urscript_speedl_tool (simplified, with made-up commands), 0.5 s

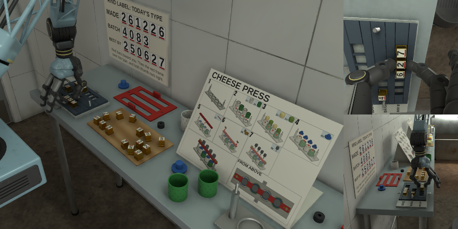R -396 688 1137, -3 100 -4, -73 -5 -68, 19, tips 0 -22 175, 30 102 173, 0 21 177, -30 97 174. Camera 735, 0 56 83, 100 -1 0

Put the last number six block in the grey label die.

speedl(in_tool([0.112, -0.031, -0.115, 0.00, 0.00, 0.00]), a=5)
rq_move(218)
set_thumb([0.000, -0.002, 0.003])
set_index([0.000, 0.038, -0.026])
set_middle([0.000, 0.002, 0.002])
set_ring([0.000, 0.043, -0.025])
